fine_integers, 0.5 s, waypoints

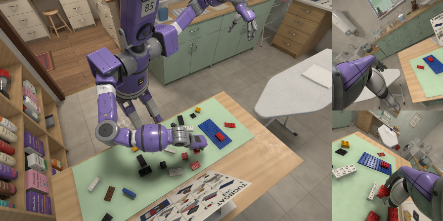R 561 -74 938, 0 0 -100, 49 87 0, 26, tips 15 26 124, 24 67 125, 7 67 125, -10 43 56. L 402 420 1299, 0 0 -100, -100 0 0, 96, tips 15 12 123, 21 -106 124, 4 -106 125, -13 -107 122. Base. Camera 733 -429 1729, -46 42 -79, 71 71 -3
56121,-7443,93827,7964,30381,-15,2572,1460,2598,12411,2357,6657,12493,659,6682,12501,-987,4290,5575,40221,42015,129906,22191,-22211,-52,9600,1502,1199,12308,2110,-10565,12424,397,-10619,12530,-1255,-10691,12154,0,0,0

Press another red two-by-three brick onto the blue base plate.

55697,7445,93851,4003,31137,6,1107,1717,5495,11409,2135,5234,12012,546,5241,11893,-985,4293,5567,40222,42016,129895,22191,-22210,-40,9600,1502,1199,12308,2110,-10565,12424,397,-10619,12530,-1255,-10691,12154,3,2,1
